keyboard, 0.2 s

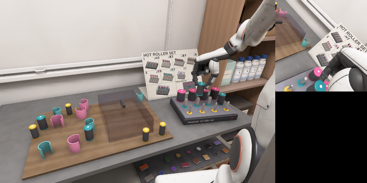R 322 346 733, -1 100 -1, -67 0 74, 15, tips 22 41 176, 22 91 178, 9 64 89, -14 60 80, -31 59 72. Base. Camera 540, 1 47 88, 100 -2 0

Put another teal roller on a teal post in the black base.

> d46 f3 w24 x14
